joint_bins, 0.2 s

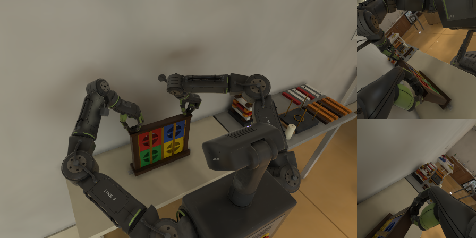R joints 129 12 -118 79 102 -105 128, 520 -137 1043, 1 1 -100, 26 -97 0, 17, tips 11 29 124, 23 61 125, 6 62 125, -10 42 56, -22 41 51. L joints 103 30 -81 61 128 -96 -66, 520 130 1045, 1 -1 -100, 29 96 -1, 17, tips 15 -31 124, 24 -63 126, 6 -62 126, -10 -43 56, -22 -42 50. Torso joints 318. Base. Camera -190 346 1736, 64 -40 -66, -49 -87 5

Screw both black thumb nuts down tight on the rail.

124 120 127 112 137 115 144 4 129 129 128 128 129 128 128 128 128 128 128 128 128 128 128 127 118 131 112 128 109 103 6 128 128 128 128 128 128 128 128 128 128 128 128 128 128 128 128 128 128 128
